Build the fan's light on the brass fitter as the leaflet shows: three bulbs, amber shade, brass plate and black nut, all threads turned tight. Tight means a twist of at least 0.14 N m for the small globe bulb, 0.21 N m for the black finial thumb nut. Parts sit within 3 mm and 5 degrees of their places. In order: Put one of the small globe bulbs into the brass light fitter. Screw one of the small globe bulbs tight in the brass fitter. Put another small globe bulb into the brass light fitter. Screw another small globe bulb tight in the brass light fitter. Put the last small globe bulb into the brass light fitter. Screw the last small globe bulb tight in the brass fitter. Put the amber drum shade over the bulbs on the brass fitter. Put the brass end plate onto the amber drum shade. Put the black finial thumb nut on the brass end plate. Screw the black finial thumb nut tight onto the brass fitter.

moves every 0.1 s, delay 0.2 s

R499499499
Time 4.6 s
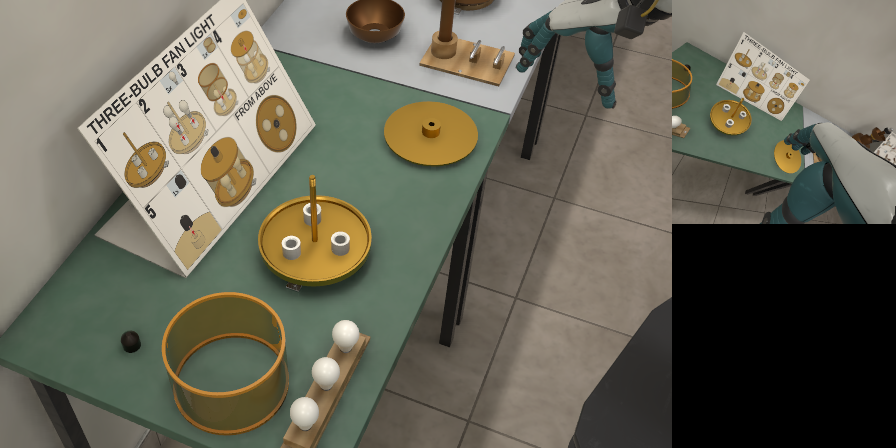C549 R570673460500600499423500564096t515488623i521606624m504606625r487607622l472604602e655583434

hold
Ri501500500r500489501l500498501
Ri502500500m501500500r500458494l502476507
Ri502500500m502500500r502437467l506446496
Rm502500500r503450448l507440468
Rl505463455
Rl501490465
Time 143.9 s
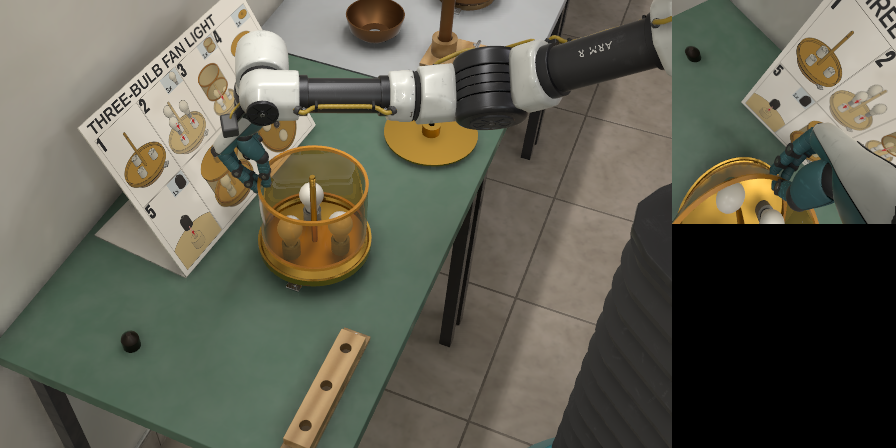C549 R468743486539591485415541531000t515537624i525551626m506553625r490543556l478541551e551688474

R501497499
R502500499501500499500
R502506499
R502509499i496490495
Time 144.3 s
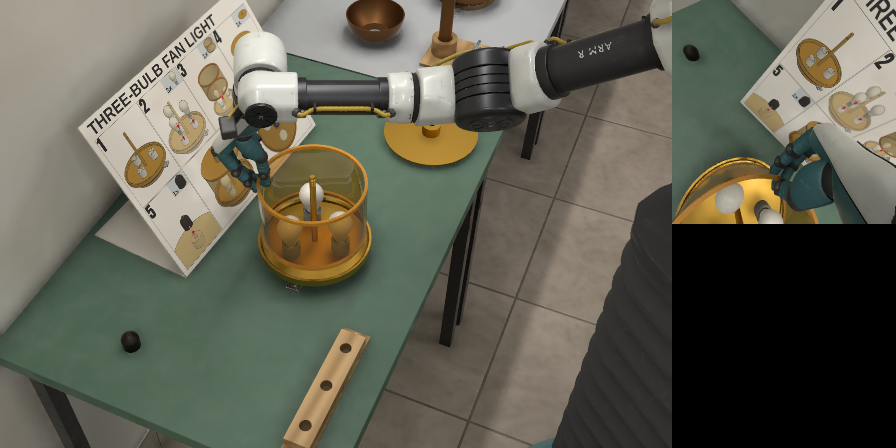C549 R468743486539591487415541532000t515537624i525551626m506553625r490543556l478541551e550688472

R502511499
R502510499
R502505499
hold
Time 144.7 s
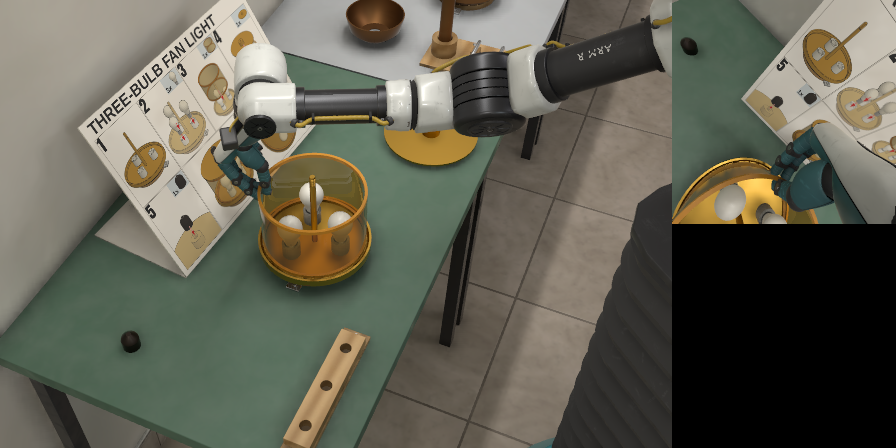C549 R468749486540591488415542532000t515537624i523552625m506553625r490543556l478541551e550688470

hold
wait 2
R503498500500500500500t501508498i499495499m500497499
Rt500501500i500499500m500499500
Rt500498500i500502500m500502500
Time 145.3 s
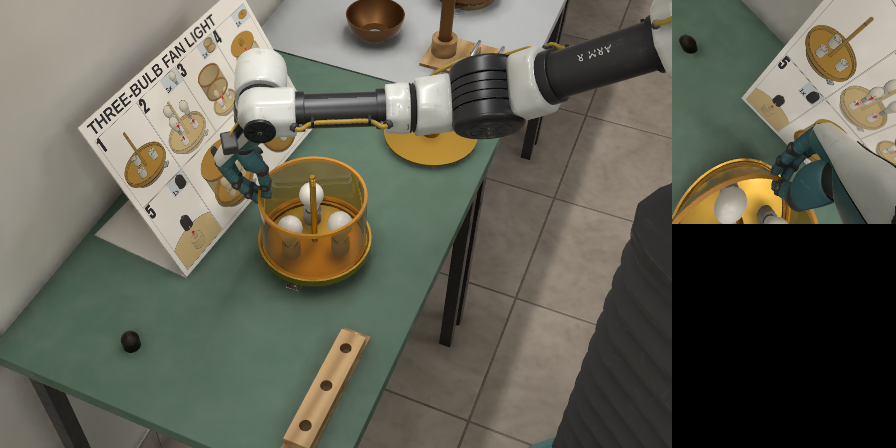C549 R468749486539591488415541532000t515537624i523552626m506553625r490543556l478541551e550688470

R502497499t500496500i500504499m500505500
R502487499t500490500i500514500m500513500r500499502l500499502
R502477501500502501500t500478499i500522499m500523500r500498506l500499504
R504473512501509502500t500482500i500522500m500520500r500499504l500499503
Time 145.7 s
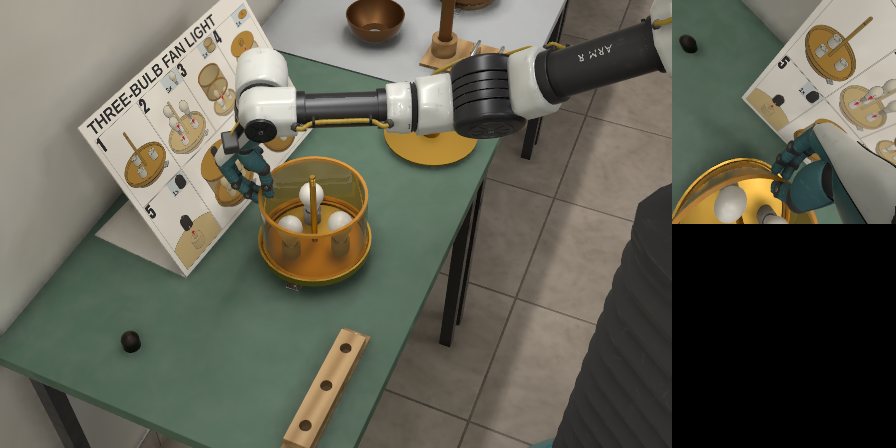C549 R468748486540591488415541532011t514532624i523557625m506559625r490542556l478541552e550688471

R508477525502519504500l501499505
R515484541504532506500r500498503
R523491551506543507500r500498504l501499504
R531499553508548507500l500500502
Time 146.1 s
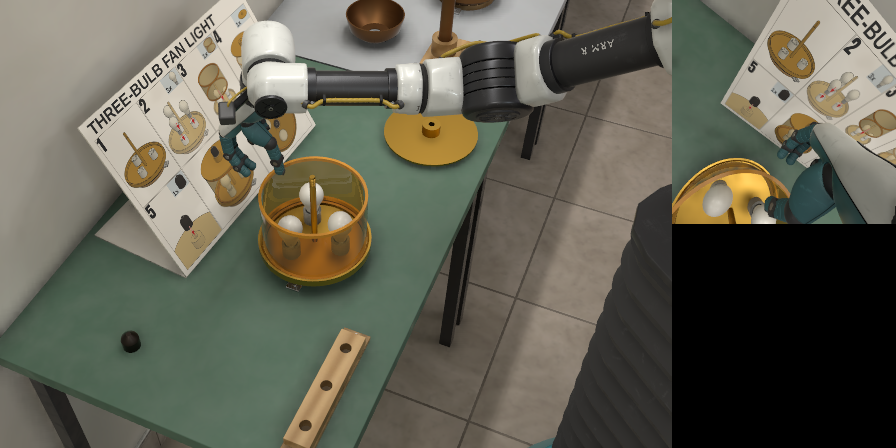C549 R471739496530594481425535555050t514514624i523579625m506579625r490540561l479539557e556688481

R537506547509548506500r500500502l500500501
R542512541510546504500
R547517536511544503500r500501501
R550520531510541501500r500501501
